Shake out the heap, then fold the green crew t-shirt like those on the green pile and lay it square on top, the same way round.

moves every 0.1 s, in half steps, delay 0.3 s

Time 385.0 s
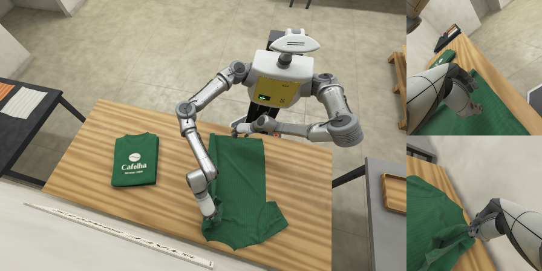C563 R495767279503600492535492407000t518548634i525554636m507554637r489552631e468718393 L542780391501600500597499475037t514476634i525423635m506423635r488422631e625680343

R438492506496516499500t506542475 L444518513499490502500e447526510
R438500506496514499500t506542475 L446518512499492502500e451528509
R440508507497512501500t506541475 L451522511499492502500
R438508506497512501500t506541475 L451520511499492502500
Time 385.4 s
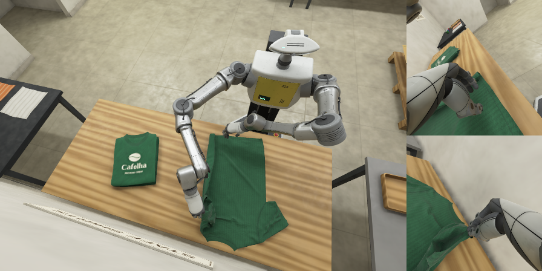C563 R482763280503599490524489404000t518548634i525554636m507554637r489552631e464716397 L529783394501600500599499483037t514476634i525423635m506423635r488422631e613683346

R437508508496514500500t506541475 L451520511499492502500
R441506508496514500500t506541475 L454520513499492502500
R464504505t506541475 L471514508
Rt506541475
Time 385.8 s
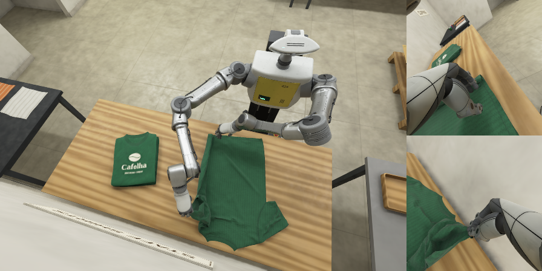C563 R468765281502599487515487402000t518548634i525554636m507554637r489552631e462718400 L518787396501600500599499489037t514476634i525423635m506423635r488422631e603689349

R504500501t506541475
Rt506541475 L504498501500500500500
Rt506541475
Rt506541475
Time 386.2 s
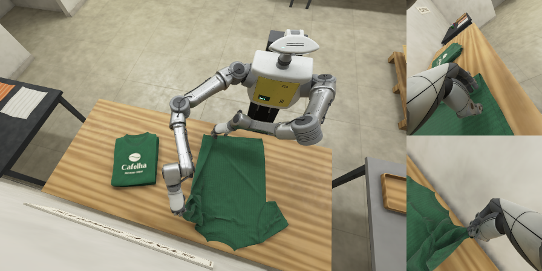C563 R463766281501599486512486402000t518548634i525554636m507554637r489552631e461719401 L514789396500600500600500491037t514476634i525423635m506423635r488422631e600691350

Rt506541475
Rt506541475
R504498500t506541475
R506498500t506541475 L504502500
Rt506541475
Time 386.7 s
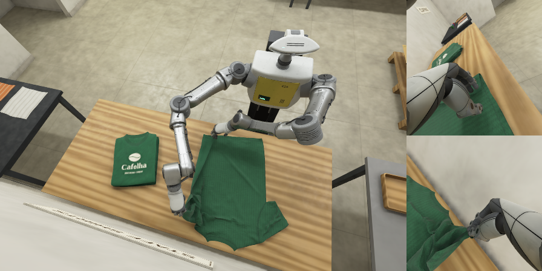C563 R463766282501599486512486402000t518548634i525554636m507554637r489552631e461719401 L514789396501600500600499491037t514476634i525423635m506423635r488422631e600691350

R504500501t506541475
Rt506541475
Rt506541475
Rt506541475
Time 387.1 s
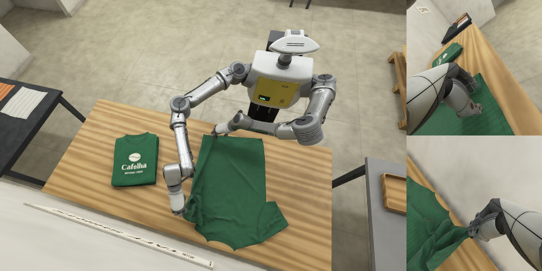C563 R464766281501599486512486402000t518548634i525555636m507554637r489552631e461719401 L514789396501600500600499491037t514476634i525423635m506423635r488422631e600691350

Rt506541475
Rt506541475 L497502501t500497500i500501500m500502500r500502500
Rt506541475 L484510502500502500500i500499500m500500501r500503500
Rt506541475 L470520501499506497500t501490498i499504500m500502500
Rt506541475 L464524499499506497500t500499500i500501500m500501500
Rt506541475 L464522499499506497500t500498499
Rt506541475 L466522500501506498500t499505501r500499500
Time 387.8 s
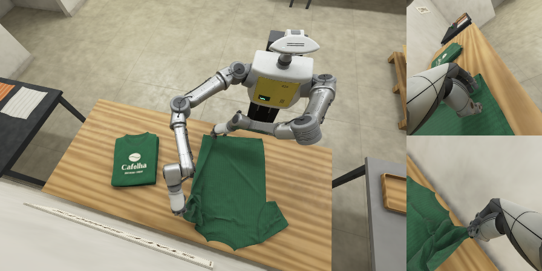C563 R464766281501599486512486402000t518548634i525555636m507554637r489552631e461719401 L511791396501600500599499489032t515472634i525424635m506424635r489425631e597692352

Rt506541475 L468524500501506498500t500503500i500501500m500501500r501500500
Rt506541475 L476526501r500501500
Rt506541475 L487528501r500501500e483526506
Rt506541475 L491530501499500502500e489530500
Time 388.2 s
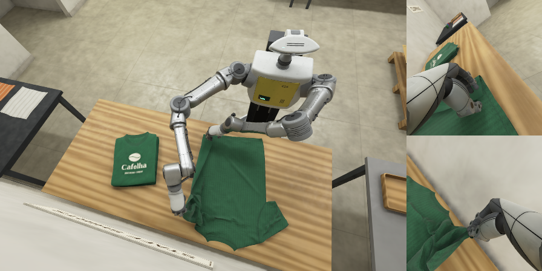C563 R464766281501599486512486402000t518548634i525555636m507554637r489552631e461719401 L504795396504600500599496485032t515473634i525425635m506425635r489425631e590693356

Rt506541475 L494526500
Rt506541475 L496516500
Rt506541475
Rt506541475
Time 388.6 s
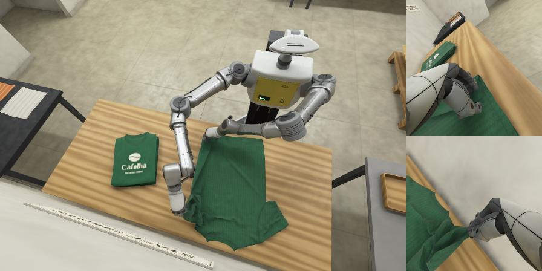C563 R464766281501599486512486402000t518548634i525555636m507554637r489552631e461719401 L501801396504600499599496484032t515473634i525426635m506426635r489426631e587698357

Rt506541475
Rt506541475 Lm500502500r500502500
Rt506541475 L504500501t500497500i500503500m500505500r500505500
Rt506541475
Rt506541475 L506502500i500503500m500505500r500505500
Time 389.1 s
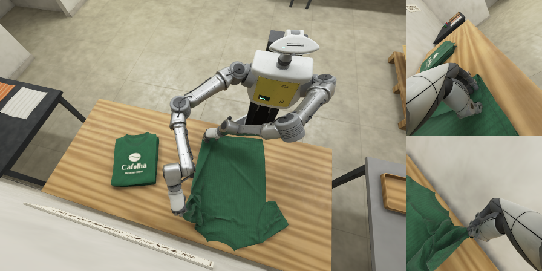C563 R464766281501599486512486402000t518548634i525555636m507554637r489552631e461719401 L500802396503600499599497484031t515473634i525426635m506426635r489426631e587699357

Rt506541475 Lt500497500i500503500m500505500r500505500
Rt506541475 L506502500i500503500m500505500r500505500
Rt506541475 Lt500497501i500503501m500505500r500505500
Rt506541475 Lt500497501i500503501m500505500r500505500
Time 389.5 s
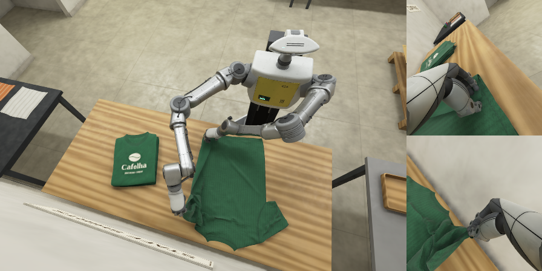C563 R464766281501599486512486402000t518548634i525555636m507554637r489552631e461719401 L501802396503600499599497484023t515470634i525430635m506432635r489432631e587700357

Rt506541475 Lt501496500i500504500m500505500r500505500
Rt506541475 Lt501494500i500506500m500505500r500505500
Rt506541475 Lt501494500i500506500m500505500r500505500
Rt506541475 Li500506500m500505500r500505500
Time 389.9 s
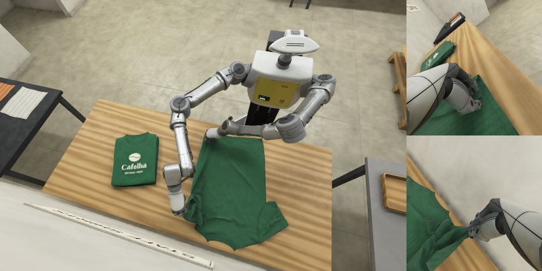C563 R464766281501599486512486402000t518548634i525555636m507554637r489552631e461719401 L501802396503600499599497484015t516467635i525434636m506438635r489439631e587700356

Rt506541475 Lt501495500i500506500m500506500r500505500
Rt506541475 Lt501495500i500506500m500506500r500505500
Rt506541475 Lt501495500i500506499r500504500
Rt506541475 Lt501494500i500507498m500503499
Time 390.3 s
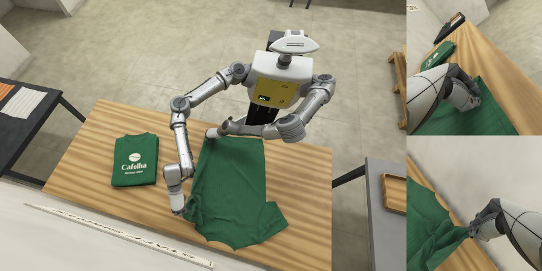C563 R464766281501599486512486402000t518548634i525555636m507554637r489552631e461719401 L501802396503600499599497484002t517461635i525441636m506444636r489445632e587700356

Rt506541475 Lt501493500
Rt506541475 L502498501t501492499
Rt506541475 L499486504t502485495i497506498m500505498
Rt506541475 L495476507t504469486i495515494m499510495
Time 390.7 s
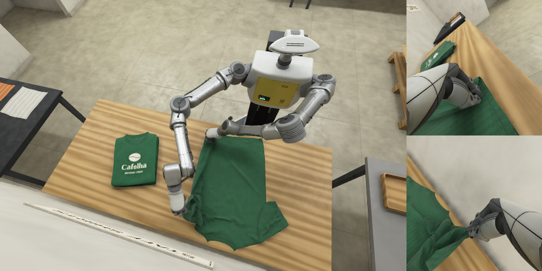C563 R464766281501599486512486402000t518548634i525555636m507554637r489552631e461719401 L501802396503600499599497484000t517458636i526446635m507447636r489449632e587700356

Rt506541475 L493470508t506458475i493522488m498513492
Rt506541475 L493472506t506458475i493525487m498513492
Rt506541475 Lt505460476
Rt506541475 Lt505462477m498510494
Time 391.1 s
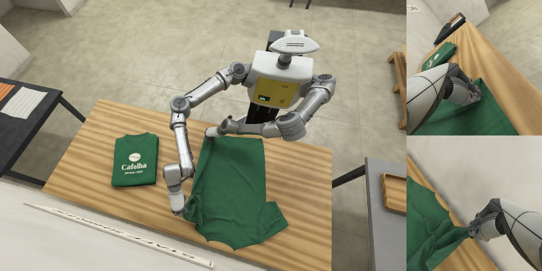C563 R464766281501599486512486402000t518548634i525555636m507554637r489552631e461719401 L500798396503600499599497484000t518451634i527446636m507450635r489449632e587695358

Rt506541475 Lt505462476
Rt506541475 Lt499504501i499501499m500494501r500496500
Rt506541475
Rt506541475 Lm501490504
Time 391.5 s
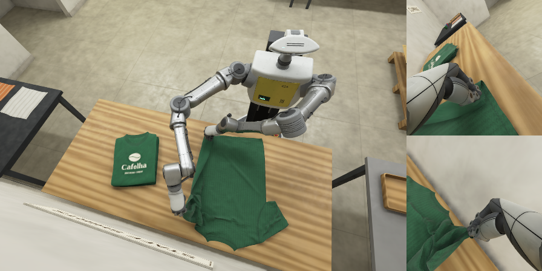C563 R464766281501599486512486402000t518548634i525555636m507554637r489552631e461719401 L499796397503600499599497484000t519449633i526444636m506455632r489449632e586693359

Rt506541475 Lt502492497i498509497m500496502
Rt506541475 Lt502490495i497511496
Rt506541475 Lt501495497i498508497m500496502
Rt506541475 Lt500499499i498506498m500495503
Rt506541475 Lt500502500i499504499m500494503
Rt506541475
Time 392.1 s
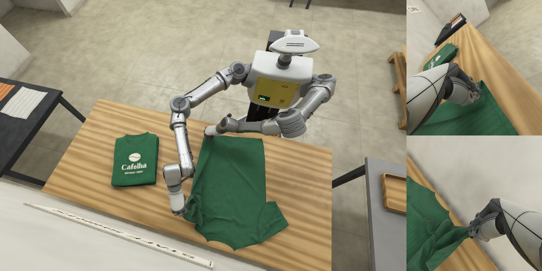C563 R464766281501599486512486402000t518548634i525555636m507554637r489552631e461719401 L499796397503600499599497484000t519449633i526442637m506452632r489445632e586693359

Rt506541475 Li499504499
Rt506541475 Lt500501500i499503499
Rt506541475 Lt499506501i500498500m500490503r500495500
Rt506541475 L502504501499500502500t497516501i500490500m500485502r500488500
Rt506541475 L502506501501500503500t496521501i500484500m500482502r500483500
Rt506541475 L503508499501500503500i500483501m500485501r500488500
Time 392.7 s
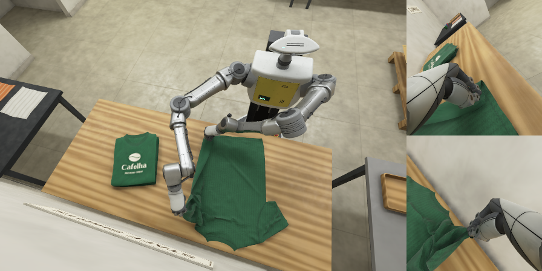C563 R464766281501599486512486402000t518548634i525555636m507554637r489552631e461719401 L499796397503600499599497484000t518451633i527442637m506450633r489445632e586693359

Rt506541475 L503506499501500503500i499492500r500493500
Rt506541475 L504506501i499498499
Rt506541475 L502506501499500504500i499501499
Rt506541475 L502508501t500499500
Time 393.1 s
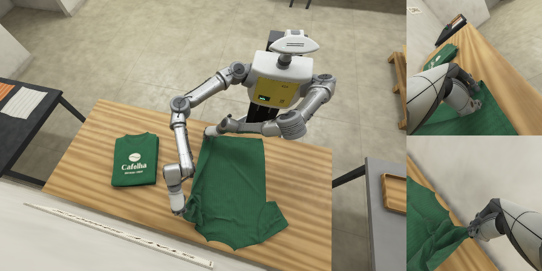C563 R464766281501599486512486402000t518548634i525555636m507554637r489552631e461719401 L499797397502600500599498484028t515472634i527426637m506430636r489428632e587696357

Rt506541475 L503512499501500503500i500501500
Rt506541475 L503518499
Rt506541475 L502522501i499501499m501500499
Rt506541475 L502522501
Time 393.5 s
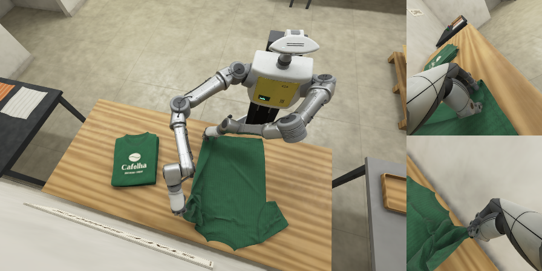C563 R464766281501599486512486402000t518548634i525555636m507554637r489552631e461719401 L499798396500600500599500484030t515473634i525426636m506427636r489427632e588700356

Rt506541475 L502514501
Rt506541475
Rt506541475
Rt506541475 Lm500500501
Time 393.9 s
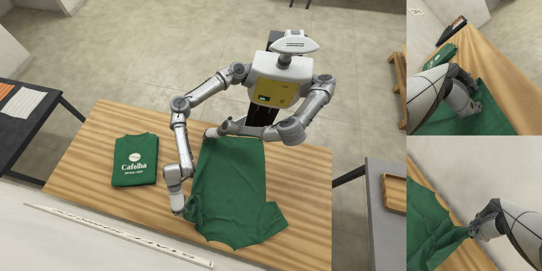C563 R464766281501599486512486402000t518548634i525555636m507554637r489552631e461719401 L499803396500600500599500484029t515472634i525427635m507427635r489427632e588704354

Rt506541475 Li501500501
Rt506541475
Rt506541475 Li500501500m500502500r500502500
Rt506541475 Lt500497501i500504500m500505500r500506500
Rt506541475 L502504501i500506500m500506500
Rt506541475 Lt501496501i500506500m500506500r500506500
Rt506541475 L504504501t501495500i500507500m500506500r500506500
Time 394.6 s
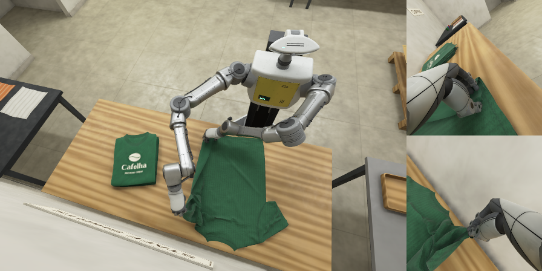C563 R464766281501599486512486402000t518548634i525555636m507554637r489552631e461719401 L499803396500600500599500484028t515472634i525428636m507428636r489428632e588704354

Rt506541475 L504504501498500499500t501494500i500507500m500506500r500506500
Rt506541475 L502506501t501494500i500507500m500506500r500506500
Rt506541475 Lt501494500i500507500m500506500r500506500
Rt506541475 L504508501t501494500i500507500m500506500r500506500
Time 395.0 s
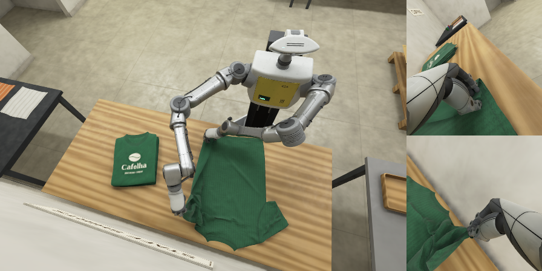C563 R464766281501599486512486402000t518548634i525555636m507554637r489552631e461719401 L499803396500600500599500484015t516467635i525435636m507435636r489436632e588704354

Rt506541475 Lt501494500i500508499m500506500r500506500
Rt506541475 Lt501493499i499507498m500506499r500506499
Rt506541475 Lm500504499
Rt506541475 Lt503479493i497511496m499506497
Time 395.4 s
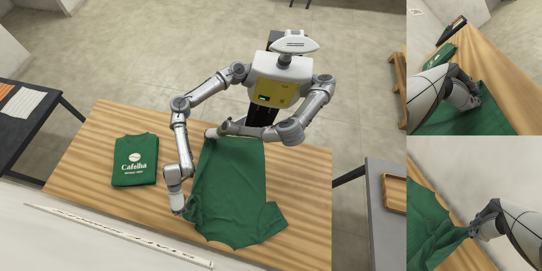C563 R464766281501599486512486402000t518548634i525555636m507554637r489552631e461719401 L499803396500600500599500484003t517461635i526443637m507442636r489443632e588704355

Rt506541475 Lt505463484i495519492m499510495r500501500
Rt506541475 Lt507453474i492526487m499514493
Rt506541475 Lt507453474
Rt506541475 Lt507453474m497513493
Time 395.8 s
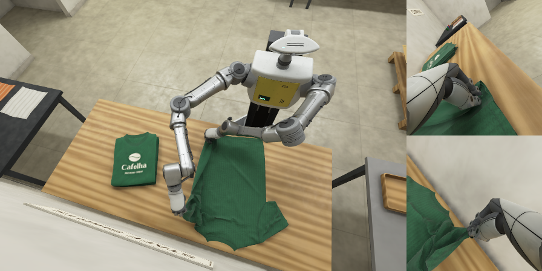C563 R464766281501599486512486402000t518548634i525555636m507554637r489552631e461719401 L499803396500600500599500484000t517461636i525446636m507444636r489448631e588705355

Rt506541475 L504504501t507453474m496513493
Rt506541475 L502494505t507453475m497514493
Rt506541475 L500480506t507453475
Rt506541475 L499468508t507454474
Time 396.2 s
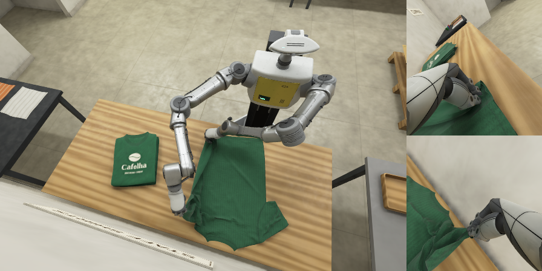C563 R464766281501599486512486402000t518548634i525555636m507554637r489552631e461719401 L499803396500600500599500484000t517460635i526446636m505445635r489448631e588704355

Rt506541475 L499466508t507454474
Rt506541475 L500478506t507454474
Rt506541475 L501490503t506455475e498486506
Rt506541475 Lt506455475e496494505
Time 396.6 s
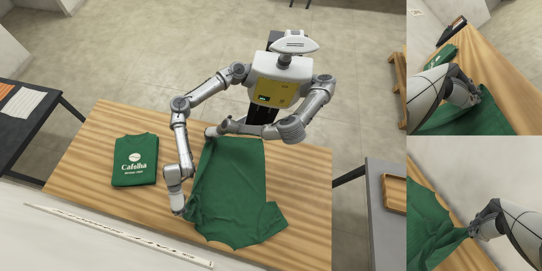C563 R464766281501599486512486402000t518548634i525555636m507554637r489552631e461719401 L499798397500600500599500484000t517458635i526446636m507446636r489448631e588699356

Rt506541475 Lt506455475
Rt506541475 Lt506456475
Rt506541475 Lt506456475
Rt506541475 Lt506456475
